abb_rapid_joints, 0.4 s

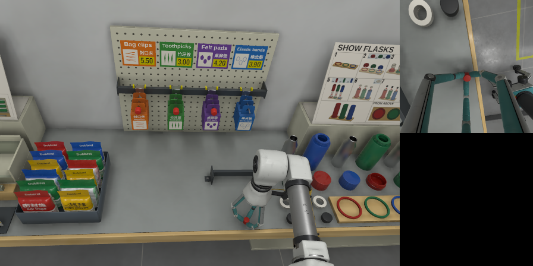R joints 6 68 8 78 -115 96 34, 426 -619 25, 0 1 -100, -65 76 1, 13, tips 0 -11 198, 12 8 199, -11 6 199. Torso joints 348. Base. Camera 0 -285 925, 66 -21 -72, -22 -97 9
MoveAbsJ [5.6,67.6,8.3,77.5,-114.5,96.0,34.3], vmax, fine, tool0;
g_MoveTo 12.6;
Set_thumb [0.0,-11.3,197.7];
Set_index [11.8,7.6,199.0];
Set_middle [-11.2,6.0,198.5];
Set_torso [348.5];
Set_base [0.0,0.0,0.0];

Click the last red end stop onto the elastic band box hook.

MoveAbsJ [-10.6,65.0,36.3,91.5,-114.0,92.8,34.8], vmax, fine, tool0;
g_MoveTo 20.5;
Set_thumb [0.0,8.4,189.9];
Set_index [-18.3,-10.9,184.5];
Set_middle [18.8,-9.0,184.5];
